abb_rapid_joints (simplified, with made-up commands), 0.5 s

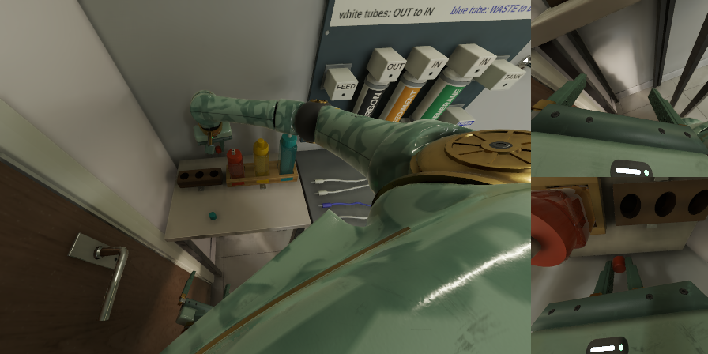R joints 65 26 -69 66 80 -94 88, 601 -227 914, 22 -9 -97, 38 92 0, 21. L joints -20 8 -26 83 127 -17 22, 286 34 726, 68 -62 -39, -73 -52 -46, 110. Torso joints 400. Base. Head -39 54. Camera 103 -46 1427, 46 -37 -81, -63 -78 0
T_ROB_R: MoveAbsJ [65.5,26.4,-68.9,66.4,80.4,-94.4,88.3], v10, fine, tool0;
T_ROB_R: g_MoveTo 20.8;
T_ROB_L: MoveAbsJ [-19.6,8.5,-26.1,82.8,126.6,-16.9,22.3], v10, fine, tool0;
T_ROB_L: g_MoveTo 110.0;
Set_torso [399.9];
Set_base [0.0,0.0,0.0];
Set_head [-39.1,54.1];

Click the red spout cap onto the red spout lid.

T_ROB_R: MoveAbsJ [68.6,43.1,-66.5,97.1,96.7,-107.8,84.0], v300, fine, tool0;
T_ROB_R: g_MoveTo 10.5;
T_ROB_L: MoveAbsJ [-19.6,8.5,-26.1,82.8,126.6,-16.8,22.3], v10, fine, tool0;
Set_base [-0.1,0.1,0.0];
